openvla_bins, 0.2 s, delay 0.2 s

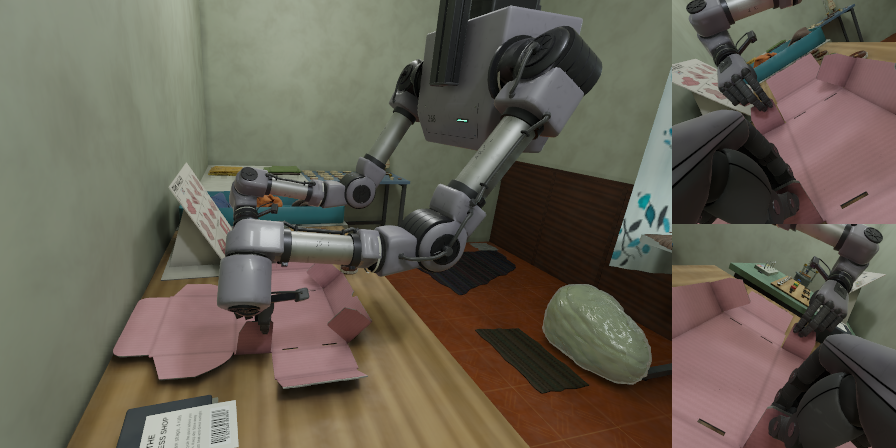R -199 121 912, 11 98 14, 22 11 -97, 0, tips 15 40 124, 21 52 125, 5 52 125, -11 40 61, -27 38 56. L -139 199 691, 1 86 52, 26 50 -83, 0, tips 15 -40 123, 21 -52 125, 5 -52 125, -11 -40 63, -27 -37 57. Base. Camera 1256, 6 -95 -31

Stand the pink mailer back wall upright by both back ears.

137 129 130 122 124 155 0 128 128 128 128 128 128 128 128 128 128 128 127 128 128 127 137 128 131 121 114 151 0 128 128 128 128 128 128 128 128 128 128 128 127 128 128 127 128 128 128
